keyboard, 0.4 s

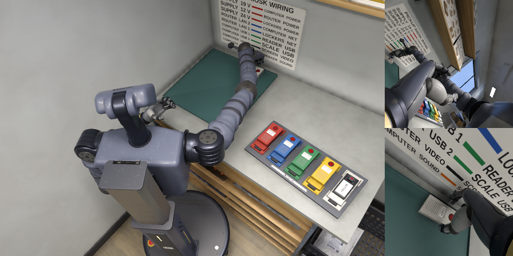R 185 1108 1197, 0 100 -1, 65 0 76, 65, tips 15 7 124, 24 87 125, 6 87 125, -10 41 66, -21 40 59. L -243 872 734, 71 -38 -60, -49 34 -80, 52, tips 15 -14 124, 21 -80 125, 4 -80 125, -12 -81 122, -27 -83 109. Base. Camera 1154, -12 80 58, 99 15 0

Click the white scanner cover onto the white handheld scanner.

R> f15 s1 x1
